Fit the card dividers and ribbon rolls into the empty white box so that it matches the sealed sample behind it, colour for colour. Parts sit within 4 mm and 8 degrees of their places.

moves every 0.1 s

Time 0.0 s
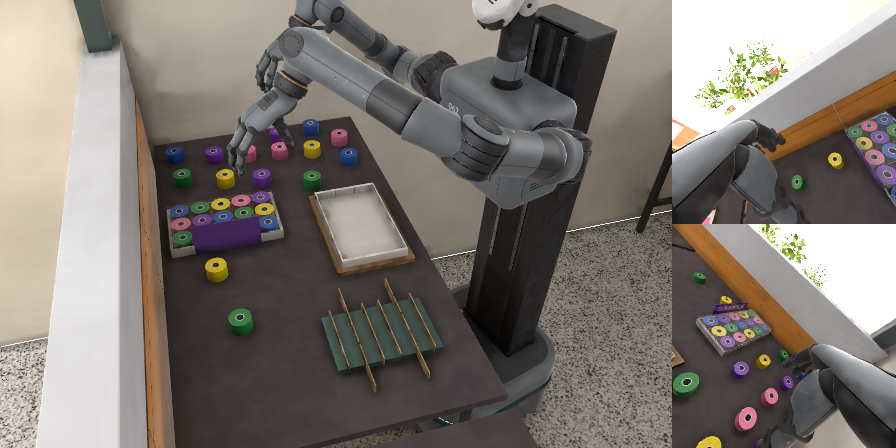C541 R465688621500600500414500450096t517487622i529606624m506607625r482607621e546697666 L464663500501600499587500549096t517513622i529394623m506393625r482393621e556638463

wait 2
Lr501511502
Lr504542495
Lr505563468
Lr504553450
Lr501526456
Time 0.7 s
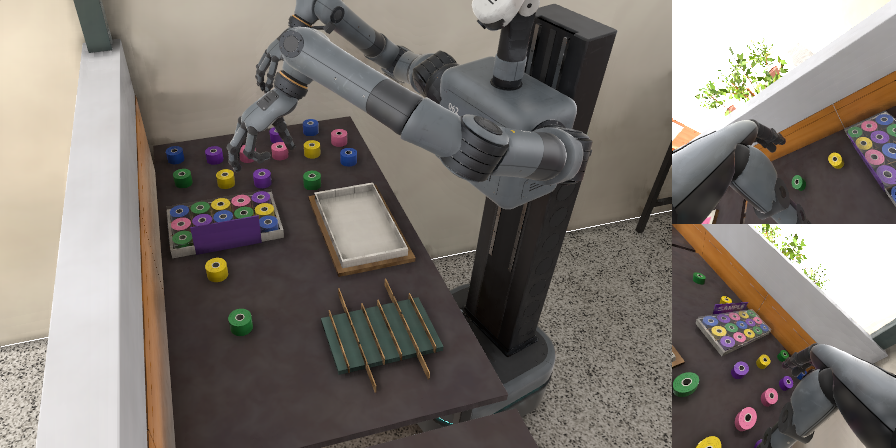C541 R465688621500600500414500450096t517487622i529606624m506607625r482607621e546697666 L464663500501600499587500549096t517513622i529394623m506393625r487448605e556638463

hold
Lr500501493
Lr500500495
Rm500498500 Lr500499496
Rm500481499r501490501 Lr500499497
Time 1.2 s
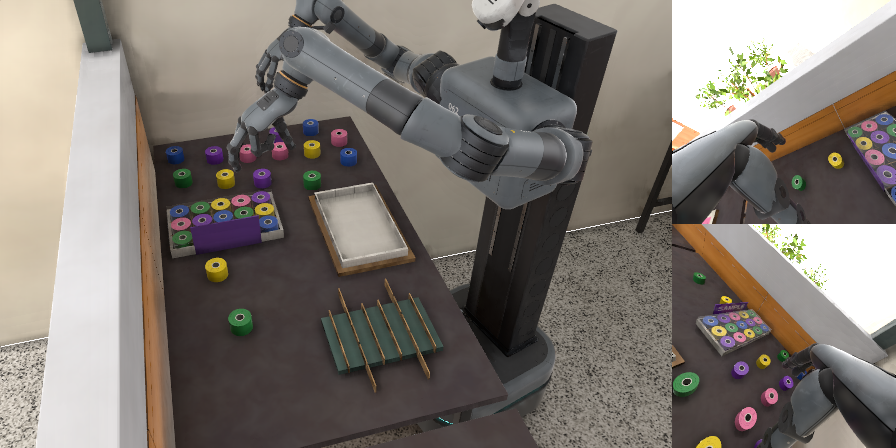C541 R465688621500600500414500450096t517487622i529606624m506607625r482607621e546697666 L464663500501600499587500549096t517513622i529394623m506393625r487461568e556638463

Rm500456486r504458495
Ri500499500m500444464r505437468
Rm500457457r504447448
Rm500480468r501475453
hold
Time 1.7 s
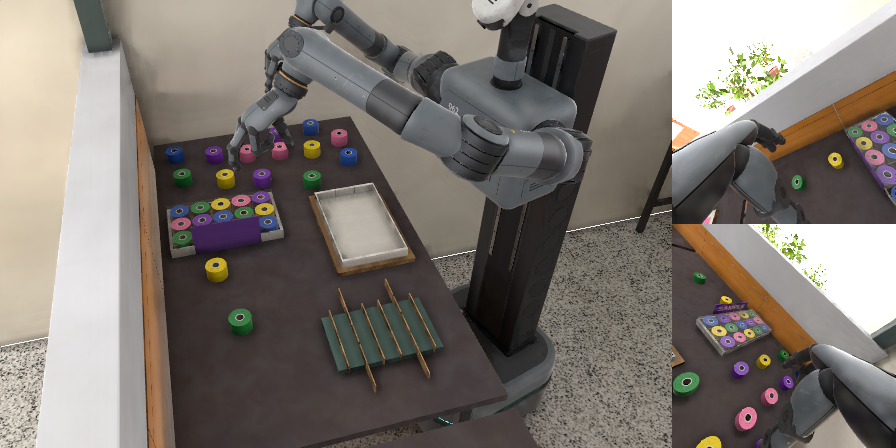C541 R465688621500600500414500450072t517487622i529605624m506546587r487541582e546697666 L464663500501600499587500549096t517513622i529394623m506393625r487460567e556638463

Rm500498494r500500492
Rm500500495
B496500494
B487500479
R502499502 B477501460
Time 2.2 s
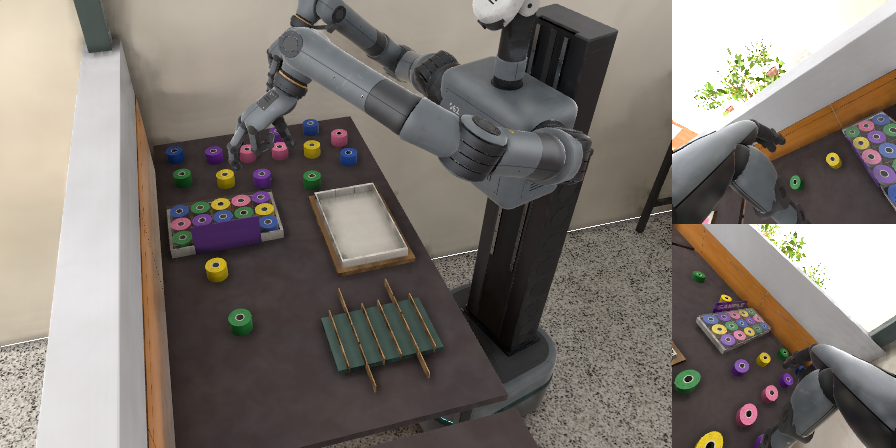C541 R467688624500600500413500451071t517487622i529605624m506544575r487540567e550697668 L464664503501600500588499548096t517513622i529394623m506393625r487460567e556638465

L503497505 B470501448
R504499505 B470502448
B476501461
B487500480
R496500494 L497503494
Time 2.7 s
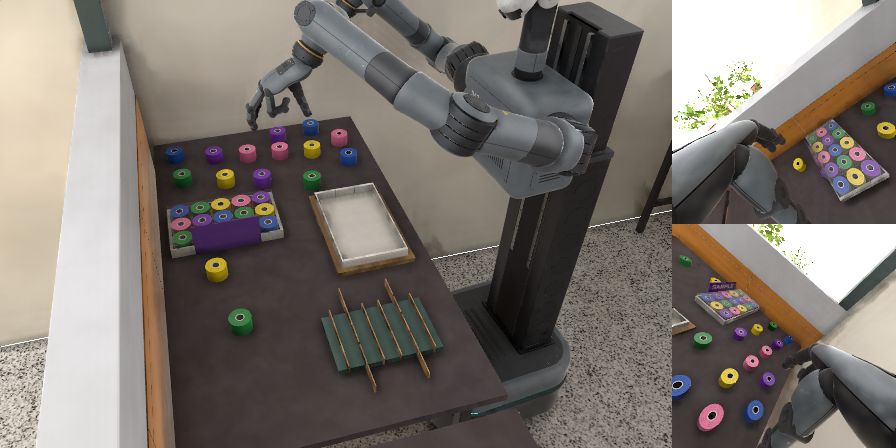C541 R493688653499600499406499466071t517487622i529605624m506544575r487540567e580698681 L470662534500600499594500533096t517513622i529394623m506393625r487460567e553638480

L496503494
hold
hold
hold
hold
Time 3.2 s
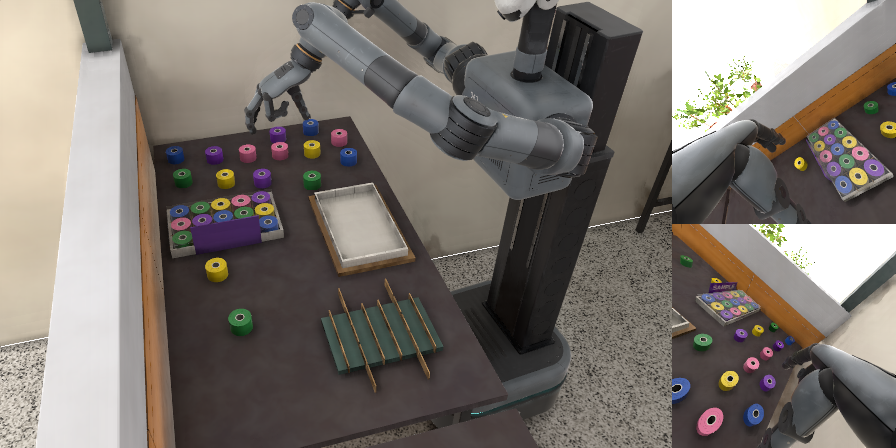C541 R492688650500600500406500465071t517487622i529605624m506544575r487540567e579697681 L470663532500600499594500534096t517513622i529394623m506393625r487460567e554638479

hold
hold
R500500500
hold
R501497500 L500497500
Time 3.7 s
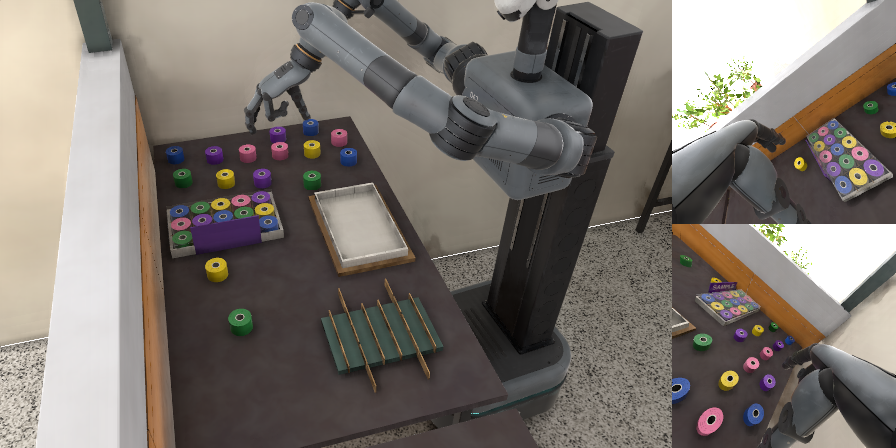C541 R492688650500600500406500465071t517487622i529605624m506544575r487540567e579697681 L469663532500600499594500534096t517513622i529394623m506393625r487460567e554638479

R500492500e500492500 L500492500e500492500
R500485500e501484500 L500485500e500484499
R500479500e500479500 L501479500e500479499
R501474500e498477500 L501474499e500477501
R500473500e497476501 L500473499e501476501
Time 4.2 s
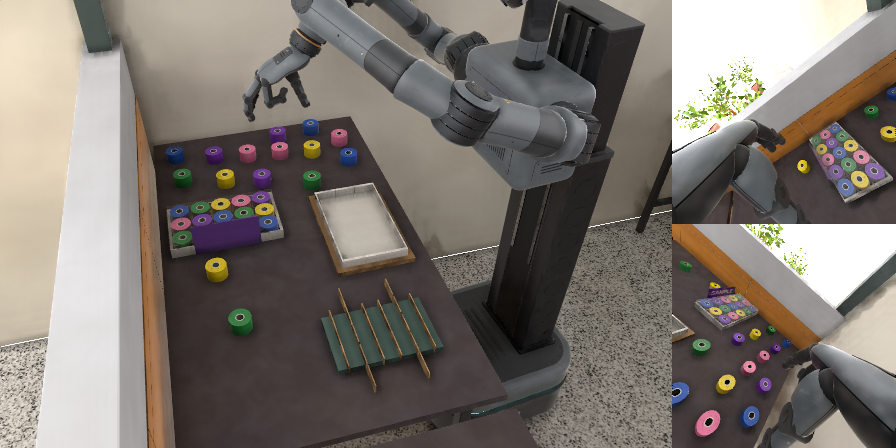C541 R492679651500600500406500465071t517487622i529605624m506544575r487540567e578689681 L469654532500600499594500534096t517513622i529394623m506393625r487460567e554629479

R500476500e499478501 L500477500e500478501
R500479500e500480500 L500480500e500480500
R500480500e501480500 L500480500e500480500
R500481499e501480500 L500480500e500480500
R500480499e500480500 L500480500e500480500
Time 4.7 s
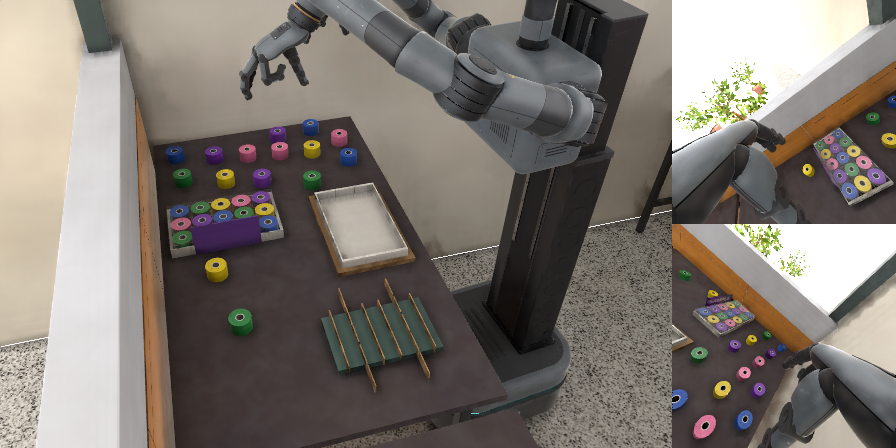C541 R492667650500600500406500465071t517487622i529605624m506544575r487540567e578677681 L469642532501600499594500534096t517513622i529394623m506393625r487460567e554618479

R500480500e500480500 L500480500e500480500
R500480500e500480500 L500480500e500480499
R501481500e501480500 L501481500e500480499
R501484500e502482499 L501484500e500481498
R500490500e503487499 L500490500e500487498
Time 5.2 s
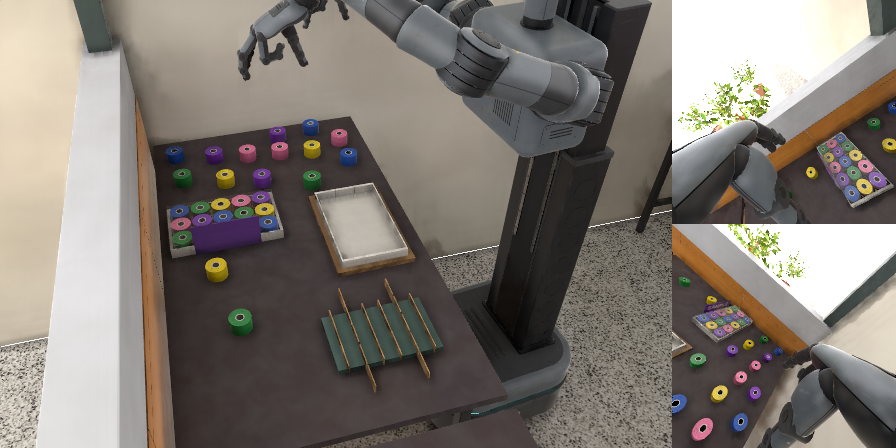C541 R492657650500600500406500465071t517487622i529605624m506544575r487540567e579666681 L469632532500600499594500534096t517513622i529394623m506393625r487460567e554607479

R500496500
hold
hold
hold
hold
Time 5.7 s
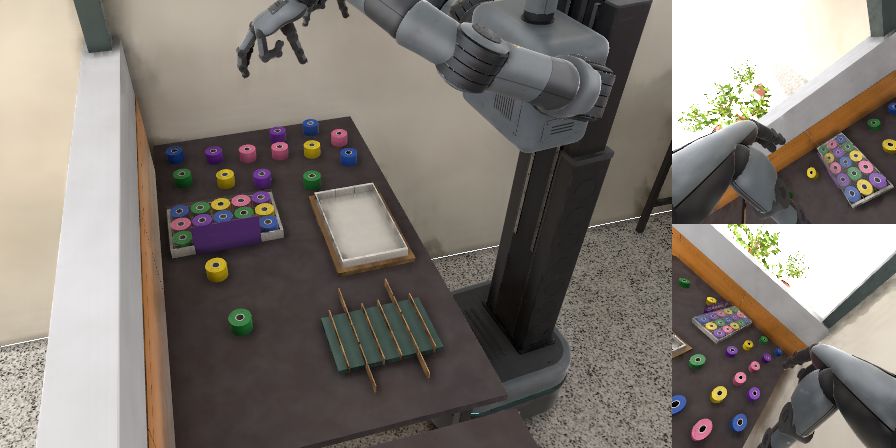C541 R492656651500600500406500465071t517487622i529605624m506544575r487540567e579665681 L469631532501600499594500534096t517513622i529394623m506393625r487460567e554605479

hold
L501500501502500500500
L501502504506499500500
L501505508510498500500
L502506511515497499500e501507492
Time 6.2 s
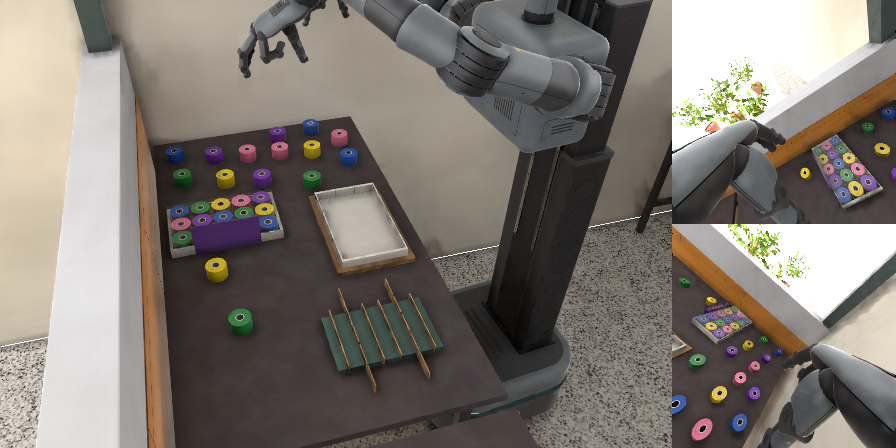C541 R492656651500600500406500465071t517487622i529605624m506544575r487540567e579665681 L470632534500600507594497535096t517513622i529394623m506393625r487460567e554607477

L504507515521496498500e501509489
L505505518525495498500e502513486
L506503520530493496500e502517484
L507498521535490494500e503520482
L508493519539488491500e506521479
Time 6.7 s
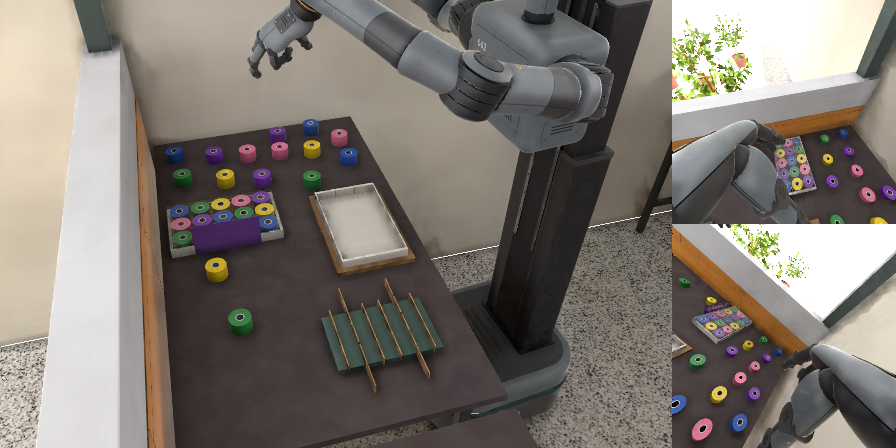C541 R492656651500600500406500465071t517487622i529605624m506544575r487540567e579665681 L472633546502584555588472539096t517513622i529394623m506393625r487460567e555615470

L509487516543486488500e508522478
L509480512546484484500e510525477
L508473504549482480500e511528477
L505468495553480475500e515528476
L502466483554479471500e519529475
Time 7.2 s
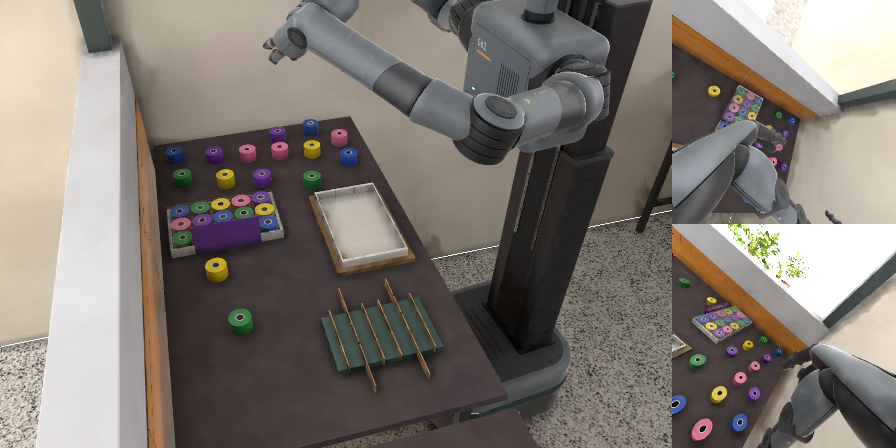C541 R492656651500600500406500465071t517487622i529605624m506544575r487540567e579665681 L476619553491512599559421515096t517513622i529394623m506393625r487460567e561628458

L499466471556479466500e521530476
L496469459558481462500e522531477
L492476448559482459500e526531479
L490485439560483456500e529528480
L490496432561485454500e530526482
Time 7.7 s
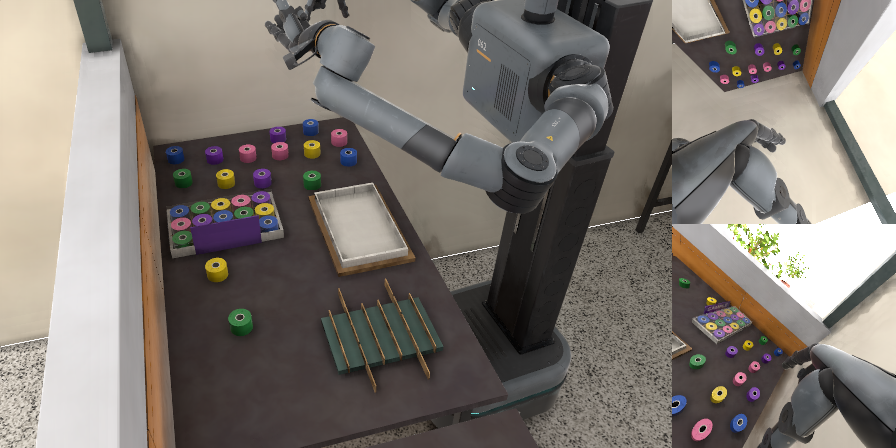C541 R492656650500600500406500465071t517487622i529605624m506544575r487540567e579665681 L471602528436447556502426432096t517513622i529394623m506393625r487460567e574642445

L490508429561487454500e532525484
L492521429562488454500
L496533432562488454500
L500543436562489454500
L505551443561489456500
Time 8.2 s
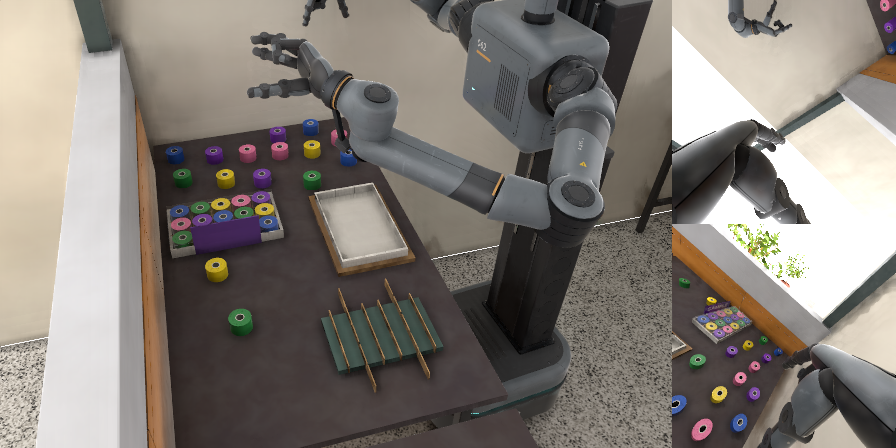C541 R492656650500600500406500465071t517487622i529605624m506544575r487540567e579665681 L466617489400500497503536407096t517513622i529394623m506393625r487460567e593653438

L510557452559488458500
L515563460557486459500
L520570464553482460500
L524576466541478462500
L527576469525478465500e524502499
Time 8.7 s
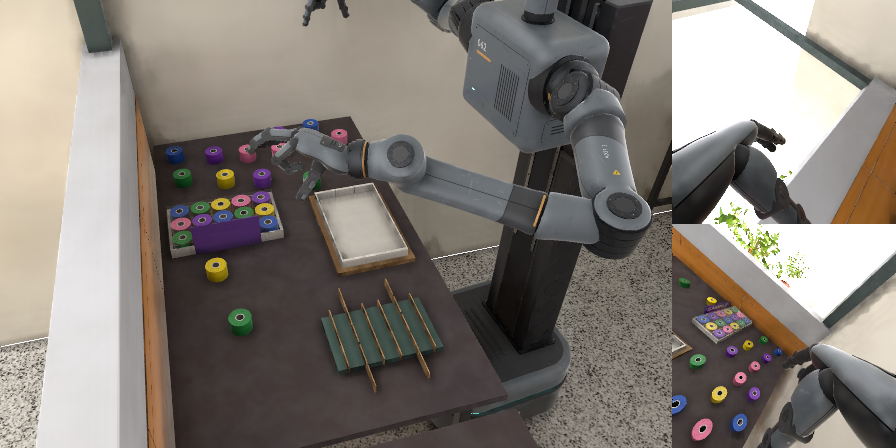C541 R492656650500600500406500465071t517487622i529605624m506544575r487540567e579665681 L476655467430571508569570482096t517513622i529394623m506393625r487460567e611656435

L529569472512480469500e519499499
L531563476505483472500e515497499
L532554479502486475500e511499500
L533547483500488476500e510499500
L532540486499490479500e507498500
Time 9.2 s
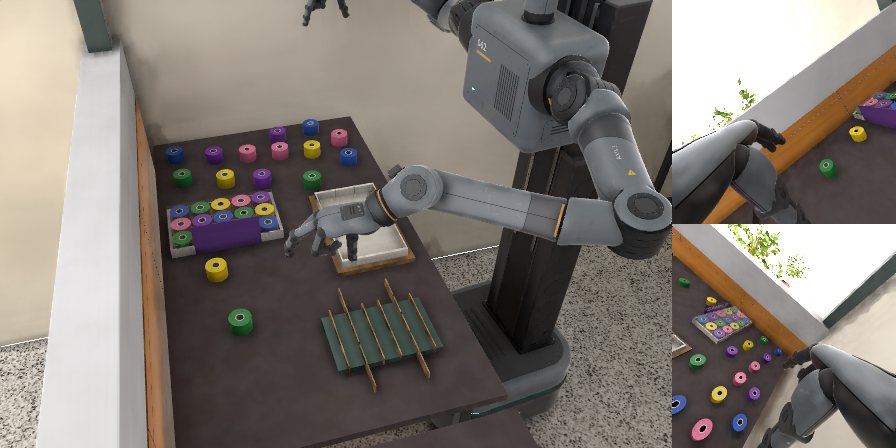C541 R492656650500600500406500465071t517487622i529605624m506544575r487540567e579665681 L494689454471596503595528514096t517513622i529394623m506393625r487460567e619656435

L530534489499492482500e506498500
L527527492499494484500e506499500
L522520494500495487500e504499500
L517514496500496491500e504499500
L511509498499498494500e502500500
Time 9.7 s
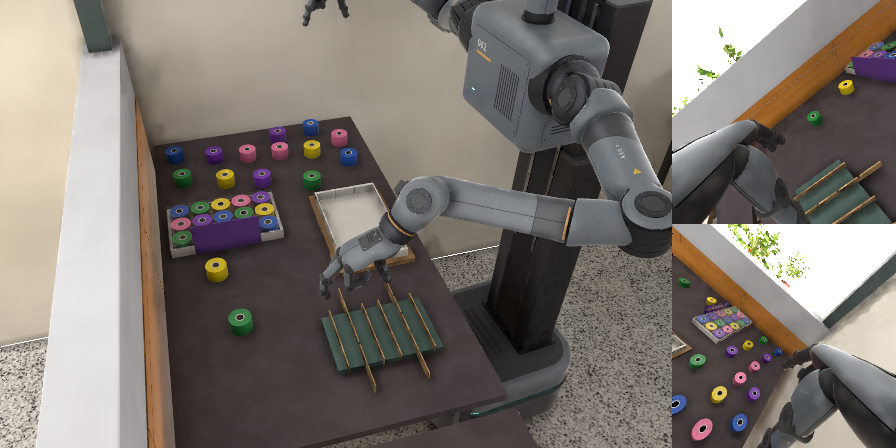C541 R492656650500600500406500465071t517487622i529605624m506544575r487540567e579665681 L507702450496600501597504525096t517513622i529394623m506393625r487460567e623655435

L505504499e501500500
L501501500500500499500e499500500
L500500500e499500500
hold
hold
R497507493500498500500t500505501i499490501 L500507500t500495501i500504501m500505500
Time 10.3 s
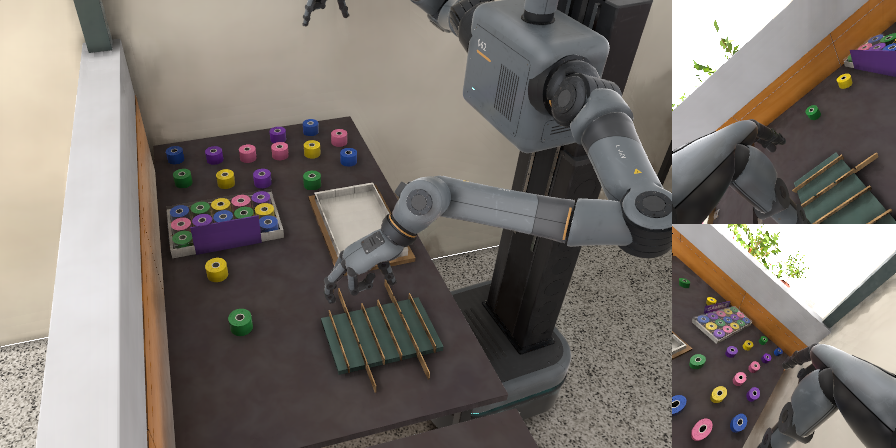C541 R492656650500600500406500465071t517487622i529605624m506544575r487540567e579665681 L510704449500600500597500526096t517513622i529394623m506393625r487460567e623655435

R493516485500496500500t500510502i499485502 L500516500500501500500t500490502i499510501m500511500
R488529473500491500500t500510501i499485501 L501531500500503500500t500487502i499511501m500512500
R484539463500485500500t500512500i500494500 L501544500500504500500t500488501i499512500m500512500
R483546457500480500500t500512500i500496500 L501552499500505499500i499512500m500512500
R485548454500477501500t500506500i500496500 L501551500500506500500i499512500m500512500
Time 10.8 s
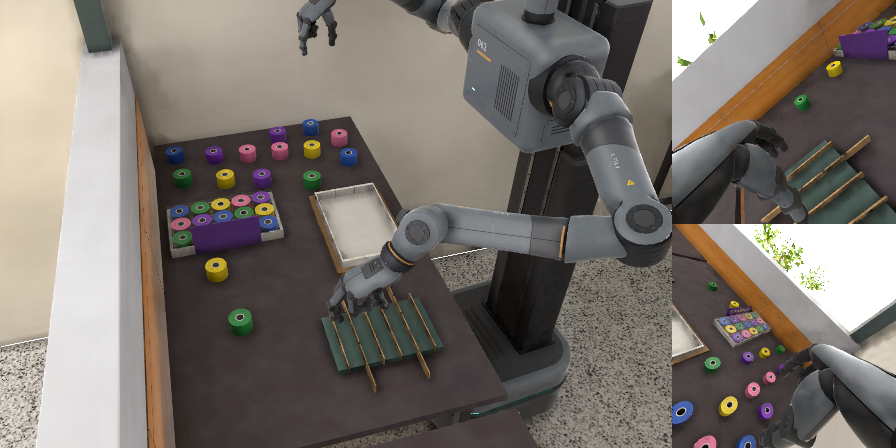C541 R485672635501600500416501446047t517503623i527589625m506544575r487540567e577667680 L510722449501600500598499520072t517498625i527410625m506409625r487460567e623664437

R488549453500475501500i500498500 L501538500500504500500i499512500m500512500
R492549452500474501500t500507500i499493500m500500499r500500498 L501524500t500498498i499512500m500512500
R496549453499474500500t500502500i500499500m500500501r500500499 L500512500t500492499i499512500m500512500
R499550452499475500500t500505500i500494500m500500499 L501508500t500490500i499512500m500512500
R501548452499478501500t500499500i500502500m500500501r500500501 Lt500489500i499513500m500512500
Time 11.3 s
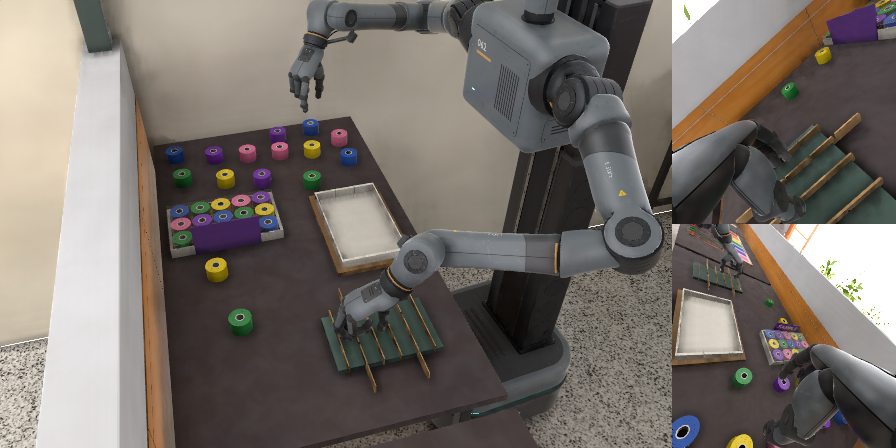C541 R482700609501600500450501413038t517509624i527583625m506544575r487540566e565667678 L510735449501600500599499517045t517490624i526429625m506428625r487460567e622670439

R504544455499481501500 Lt500488500i499506500m500507500
R504534465499487501500t500498500 Lt500489500i500505500m500505500
R503522477499493501500 Lt500489500m500504500
R502512488500497501500 Lt500488500m500503500
R501506494500498500500 Lt500496499i500503499m500504499r500500499
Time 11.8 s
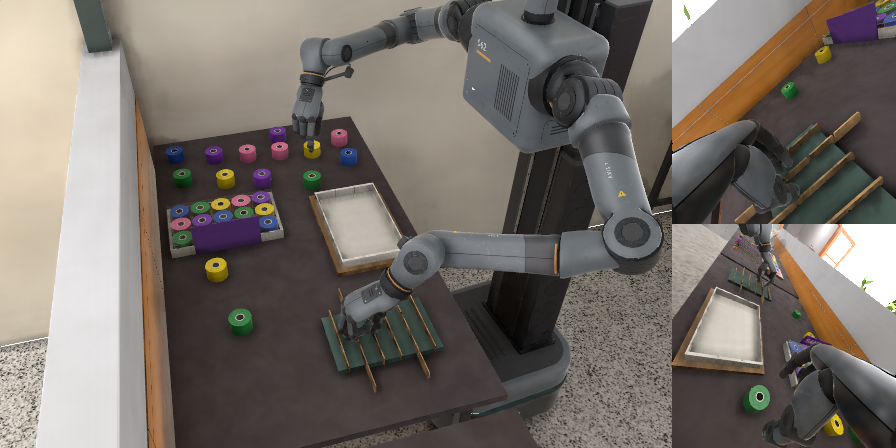C541 R484716593500600501469501405040t517507624i527585625m506544575r487540567e557671673 L510735449501600500599499517020t517474624i525438625m506438625r487460567e622670439

R500502497 Lt501487496i499508497m500507497r500500497
Lt500497500i500500499m500499500r500499500
Lt500493498i500502499m500502499r500500499
Lt501489497i500504499m500504498r500499498
L499500501t499502501i500497501m500498501r500500501
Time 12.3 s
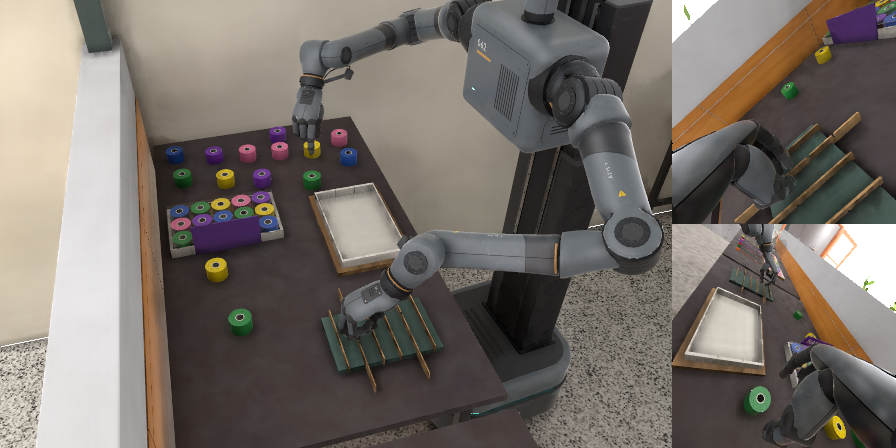C541 R484716592500600500470500405040t517507624i527585625m506544575r487540567e556672673 L510735449501600500599499517004t518463621i525442623m506442623r487460565e622670439

L495501504t500500501i500498501m500499501r500500501
L492502506500501500500t499508503i500495502m500495502r500501502
L493507504i500498501r500500501
L498511501
L501512500
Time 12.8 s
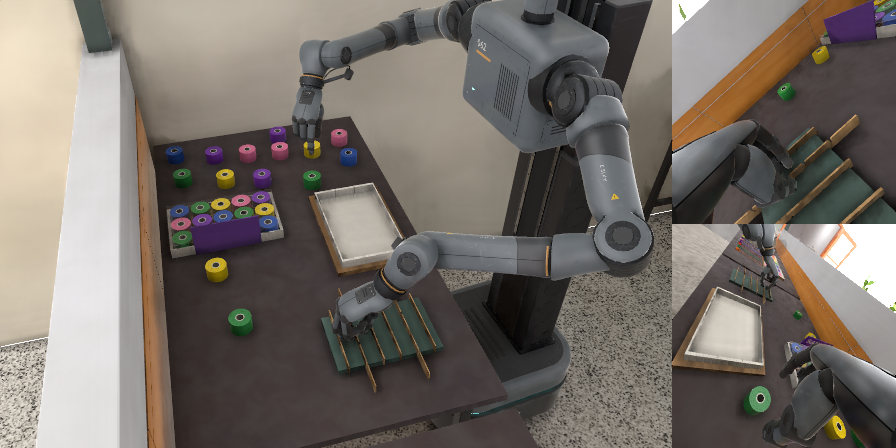C541 R483716592500600500470500405040t517507624i527585625m506544575r487540567e556672673 L508738451501600500599499516012t517468624i525439625m506439624r487460567e620673441

L501510500
L500506500
R500500500 L500503500i500499500
hold
hold
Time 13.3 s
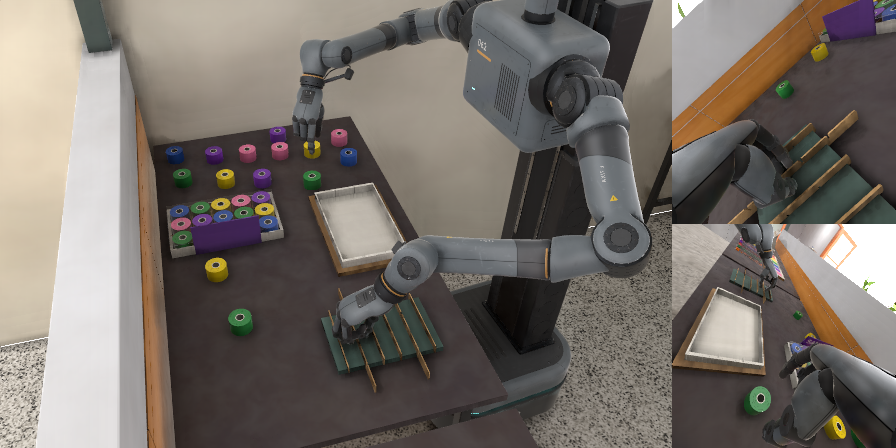C541 R484716592500600500470500405040t517507624i527585625m506544575r487540567e556672673 L508740451500600500599500516013t517468624i525439624m506439624r487460567e620674441

Li500499500
Li500499500
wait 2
L501501500
L501499500t500497500i500502500m500502500
L500498500t500495500i500504500m500504500
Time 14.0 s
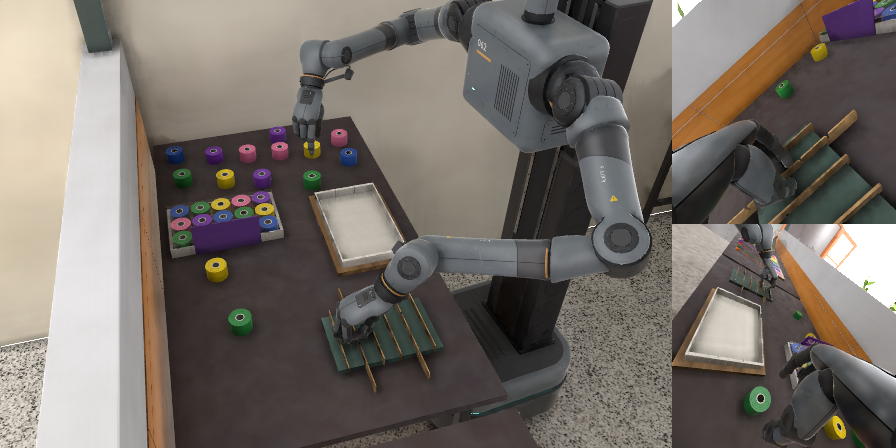C541 R484716592500600500470500405040t517507624i527585625m506544575r487540567e556672673 L508740451501600500599499516013t517468624i525438624m506439624r487460567e620674441

Lt500495500m500504500
Lt500495500i500504500m500505500
Lt500495500i500504500m500505500
Lt500495500i500504500m500505500
Lt500496500i500505500m500504500
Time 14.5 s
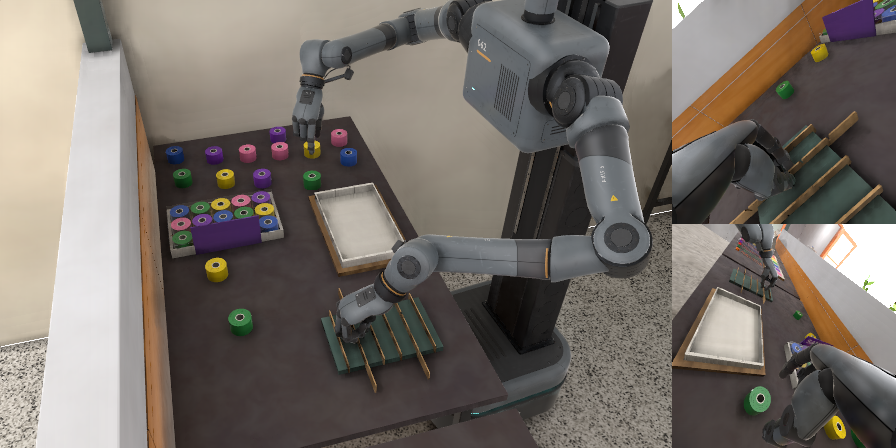C541 R484716592500600500470500405040t517507624i527585625m506544575r487540567e556672673 L508739451500600500599500516000t517461624i524444625m506446625r487460567e620674441

Lt501493498i500503499m500503499
Lt503479491i499509496m500509495r500500497
L500496499t505467482i499516492m500515490
L500489500t506465480i499518491m500517489r500500497
L500481500t506465480i498519491m500518489r500500497
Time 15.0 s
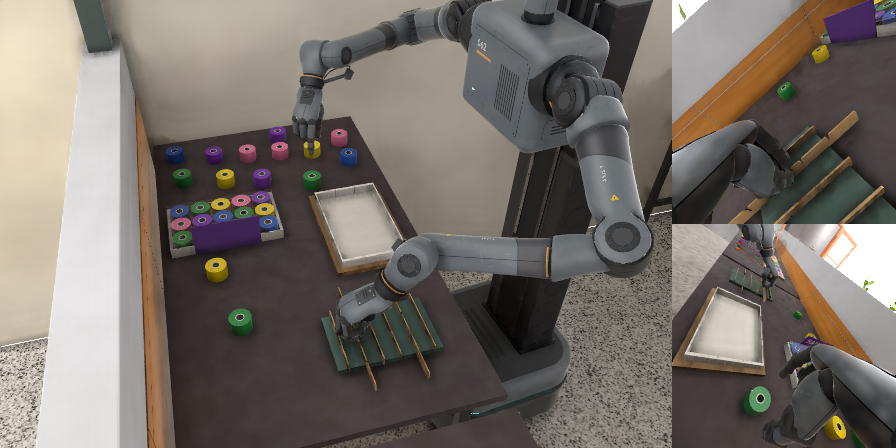C541 R484716592500600500470500405040t517507624i527585625m506544575r487540567e556672673 L508737451500600500599500516000t517458623i524445624m506447624r487460564e620673440

L500477503r500500497
L497484519500500501500r500500497
L495494538r500500497
L493499553500500501500e486519509
L492499561499500502500r500499497
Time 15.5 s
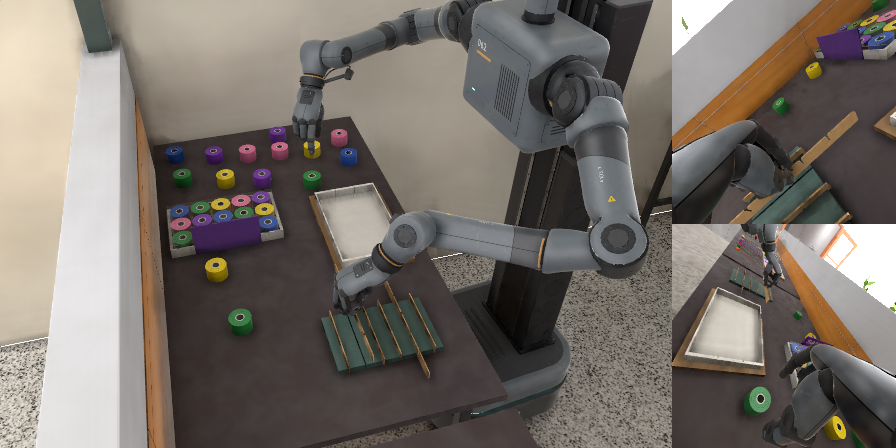C541 R484716592500600500470500405040t517507624i527585625m506544575r487540567e556672673 L507731462499600500599501516000t517458623i524445624m506447624r487459560e617675442

L493500565499500502500
L495500565499500502500
L498500565499501503500t506466481r500499499
L501501566499501503500e478525525
L504500566499500502500e477522526
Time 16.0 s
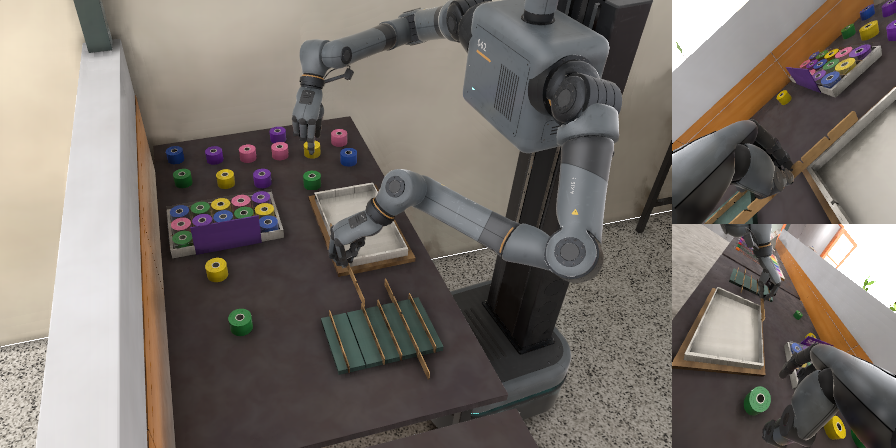C541 R484716592500600500470500405040t517507624i527585625m506544575r487540567e556672673 L504731501494600498599506515000t517458623i524445624m506447624r487458557e606691454

L507500565499500502500
L509501563499501502500
L509502560500501502500
L507502544
L505503528
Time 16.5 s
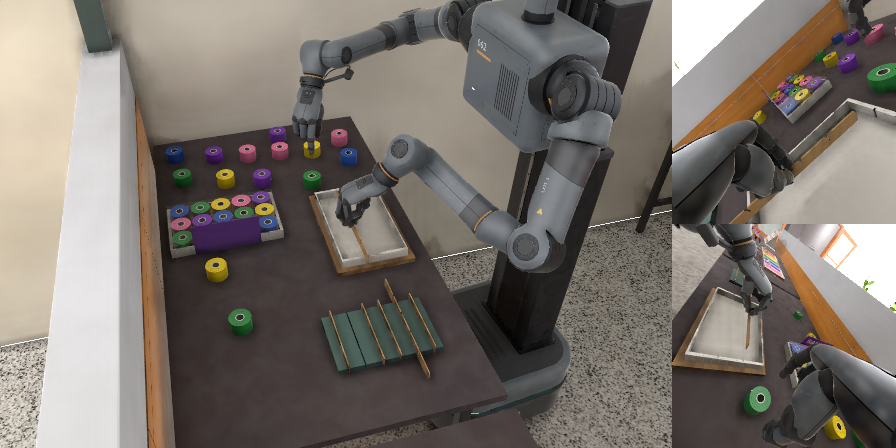C541 R484716592500600500470500405040t517507624i527585625m506544575r487540567e556672673 L508731533491600496598509515000t517458623i524445624m506447624r487458557e596701470

L503503515
L501502507500500500500
Le497499500
L500500501
hold
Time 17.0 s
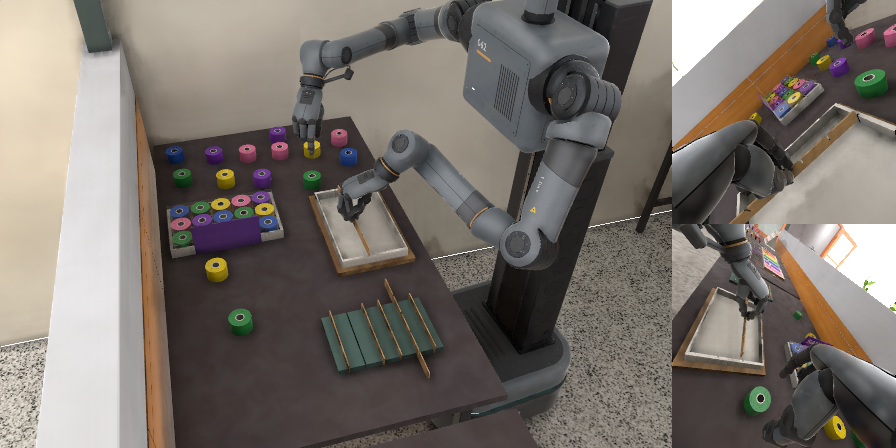C541 R484716592500600500470500405040t517507624i527585625m506544575r487540567e556672673 L509732537491600496598509515000t517458623i524445624m506447624r487458557e594702473

hold
hold
L498498500
L495497502500500499500
L493495503500501498500
L493495503500501497500
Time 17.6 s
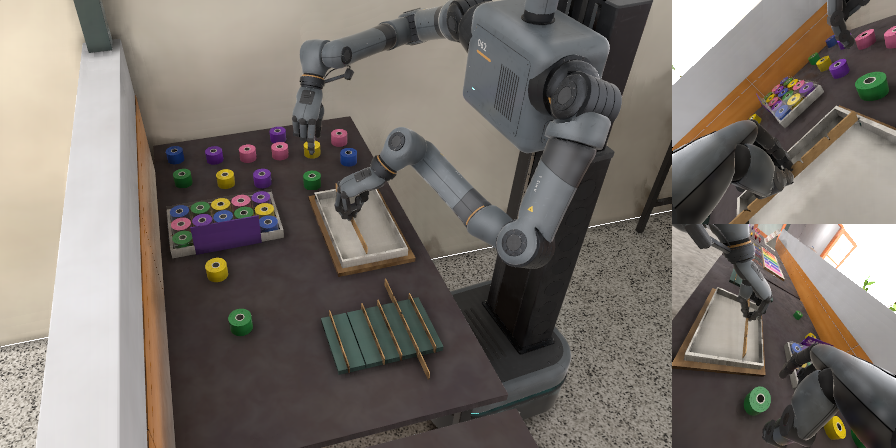C541 R484716592500600500470500405040t517507624i527585625m506544575r487540567e556672673 L508731538492600496599508515000t517458623i524445624m506447624r487458557e592702474

L496498502
L499502500499500499500
L500504500
L500503500499500500500
L501502500
